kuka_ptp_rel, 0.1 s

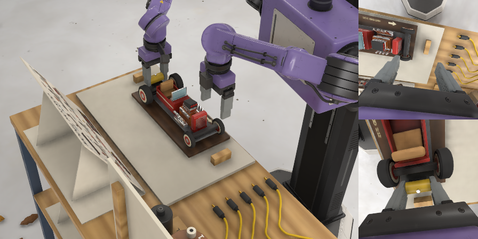R joints 129 58 44 119 77 84 -72, 441 -257 858, 0 0 -100, 99 13 0, 51. L joints 129 31 68 114 93 93 -127, 400 61 975, 0 0 -100, -13 99 0, 80. Torso joints 668. Base. Camera 969 1025 1914, -32 -67 -67, -90 43 0

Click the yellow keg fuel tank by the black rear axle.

R: PTP_REL {A1 -0.57, A2 -0.11, A3 -0.12, A4 -0.04, A5 -0.21, A6 -0.63, A7 0.40}
R: GRIP(41.1)
L: PTP_REL {A1 -0.02, A2 -0.02, A3 -0.01, A4 -0.05, A5 0.00, A6 0.00, A7 -0.03}
